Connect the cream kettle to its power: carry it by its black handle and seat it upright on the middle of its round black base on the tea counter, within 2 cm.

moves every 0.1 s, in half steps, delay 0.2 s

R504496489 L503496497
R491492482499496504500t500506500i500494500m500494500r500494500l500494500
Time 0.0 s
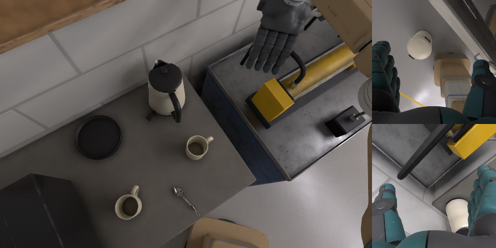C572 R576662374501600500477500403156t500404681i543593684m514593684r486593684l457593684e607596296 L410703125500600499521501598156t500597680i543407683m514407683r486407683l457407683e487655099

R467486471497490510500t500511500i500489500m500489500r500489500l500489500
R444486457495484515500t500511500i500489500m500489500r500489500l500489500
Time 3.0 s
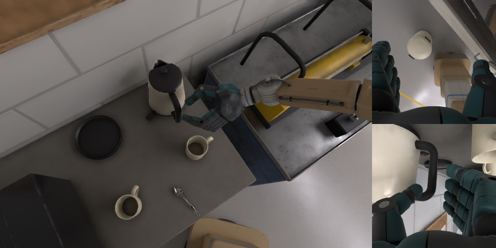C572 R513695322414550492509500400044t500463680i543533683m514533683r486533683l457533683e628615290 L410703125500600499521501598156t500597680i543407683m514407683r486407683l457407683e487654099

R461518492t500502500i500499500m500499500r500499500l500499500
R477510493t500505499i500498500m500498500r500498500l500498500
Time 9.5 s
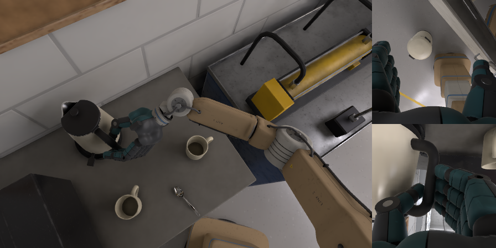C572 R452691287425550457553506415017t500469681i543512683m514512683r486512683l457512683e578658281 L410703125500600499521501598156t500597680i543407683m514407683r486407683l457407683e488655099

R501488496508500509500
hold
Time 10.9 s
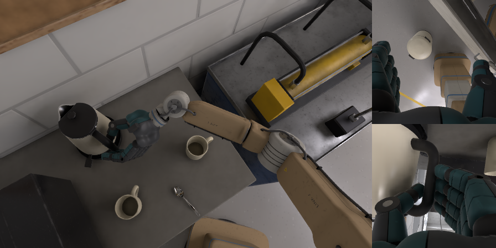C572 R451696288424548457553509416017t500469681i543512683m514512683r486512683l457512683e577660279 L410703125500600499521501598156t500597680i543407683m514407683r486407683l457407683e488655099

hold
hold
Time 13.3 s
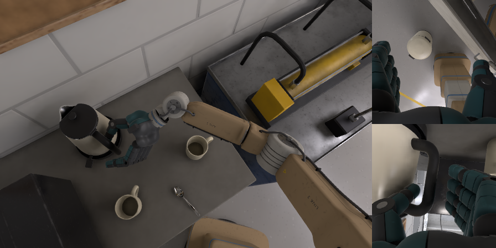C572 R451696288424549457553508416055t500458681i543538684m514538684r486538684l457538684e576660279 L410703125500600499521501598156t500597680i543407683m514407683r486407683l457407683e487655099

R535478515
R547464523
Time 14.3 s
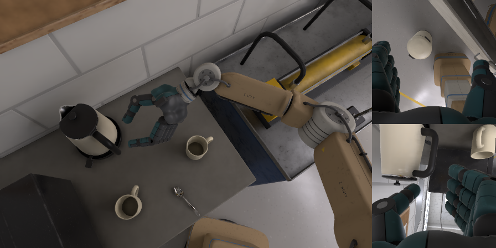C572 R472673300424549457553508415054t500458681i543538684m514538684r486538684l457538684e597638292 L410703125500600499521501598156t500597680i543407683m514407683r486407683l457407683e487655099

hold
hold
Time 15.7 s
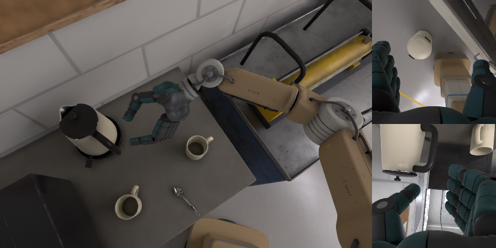C572 R473670300424549457553508416054t500458681i543538684m514538684r486538684l457538684e599634293 L410703125500600499521501598156t500597680i543407683m514407683r486407683l457407683e487655099

hold
hold
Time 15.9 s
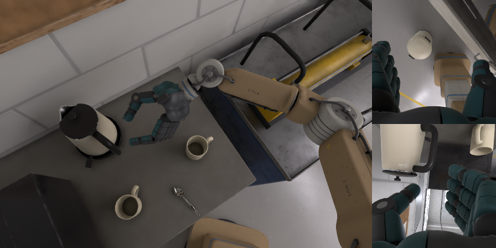C572 R473670300424549457553508416054t500458681i543538684m514538684r486538684l457538684e599634293 L410703125500600499521501598156t500597680i543407683m514407683r486407683l457407683e487655099

hold
hold
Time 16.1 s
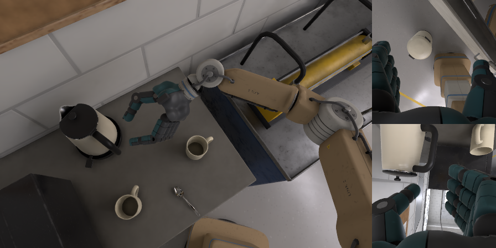C572 R473670300424549457553508416054t500458681i543538684m514538684r486538684l457538684e599634293 L410703125500600499521501598156t500597680i543407683m514407683r486407683l457407683e487655099

done
